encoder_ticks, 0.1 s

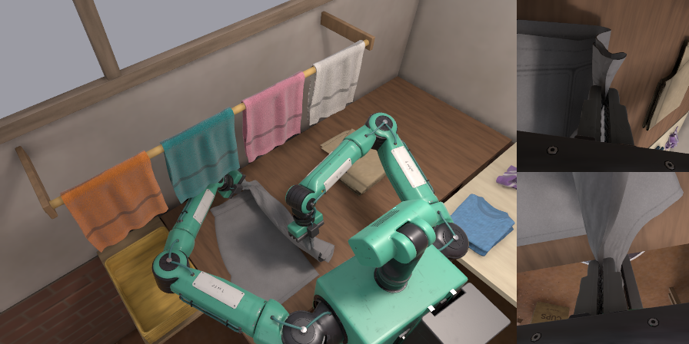R joints 108 13 -91 118 -59 83 -83, 325 36 162, -25 -4 -97, 11 -99 1, 3. L joints 91 34 -97 81 126 -51 39, 701 61 96, 7 -71 -70, 8 -70 71, 5. Torso joints 465. Base. Camera -135 458 1258, 57 -31 -76, -52 -86 -4
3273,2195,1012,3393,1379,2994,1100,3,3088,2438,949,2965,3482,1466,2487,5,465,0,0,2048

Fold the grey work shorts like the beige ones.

3272,2154,1010,3363,1376,2985,1110,4,3086,2457,951,2971,3486,1459,2474,3,465,0,0,2048
